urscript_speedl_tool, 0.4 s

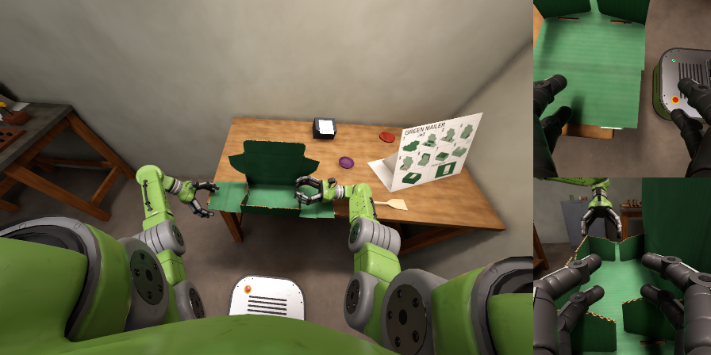R 136 665 394, -99 6 12, 12 0 99, 39, tips 18 -27 147, 18 27 147, -18 27 147, -18 -28 146. L -244 718 363, 68 73 -1, -2 1 -100, 109, tips 19 62 146, 18 -62 146, -18 -62 147, -18 62 146. Base. Camera 759, 0 82 57, 100 0 0

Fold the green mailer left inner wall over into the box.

speedl(in_tool([0.001, -0.001, 0.001, 0.00, 0.00, 0.00]), a=5) # right
rq_move(177) # right
set_thumb([0.000, 0.000, 0.000]) # right
set_index([0.000, 0.000, 0.000]) # right
set_middle([0.000, 0.000, 0.000]) # right
set_ring([0.000, 0.003, 0.001]) # right
speedl(in_tool([-0.124, 0.148, -0.045, 0.25, 0.34, -0.25]), a=5) # left
rq_move(38) # left
set_thumb([0.000, 0.000, 0.000]) # left
set_index([0.000, 0.000, 0.000]) # left
set_middle([0.000, 0.000, 0.000]) # left
set_ring([0.000, 0.000, 0.000]) # left
set_base([0.000, 0.000, 0.000])
